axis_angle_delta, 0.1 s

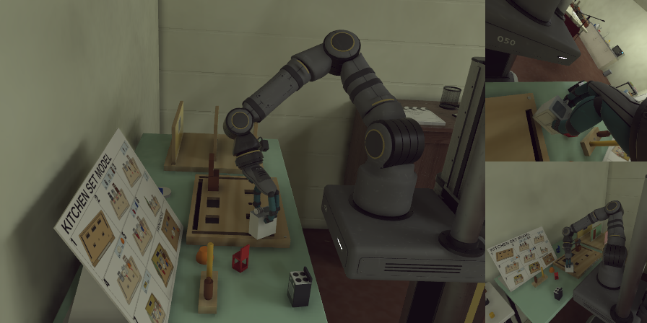R 336 18 80, 0 0 -100, -55 83 0, 29, tips 12 18 104, 17 59 105, 4 60 105. Base. Camera 449 933 621, -6 -91 -41, -100 3 6

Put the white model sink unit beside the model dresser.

position: 1.1 -1.7 0.2; rotation: 0.00 0.00 -1.00 11.5; gripper: 1.4; thumb: 0.1 1.6 -0.4; index: -0.1 -1.0 -0.3; middle: 0.0 -0.6 -0.1
base: 0.0 0.0 0.0
